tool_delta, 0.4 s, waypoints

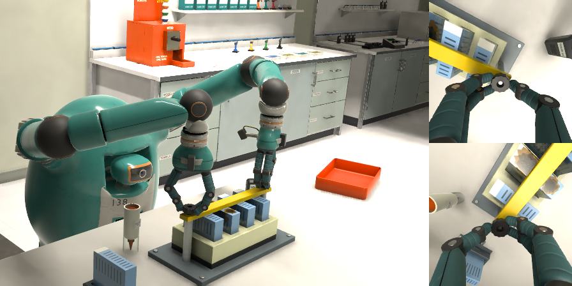R -17 525 1200, 1 100 0, 100 -1 -7, 22, tips 0 -22 145, 12 16 146, -12 18 146. L 171 526 1396, 0 100 -1, 35 1 94, 23, tips 0 22 144, 12 -19 146, -12 -16 146. Base. Camera 676, 2 30 95, 100 -7 0

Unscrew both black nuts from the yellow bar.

R499498498501500531509t500494500i500505500m500505500 L502501497500501531509t500505500i500494500m500494501 B500500500
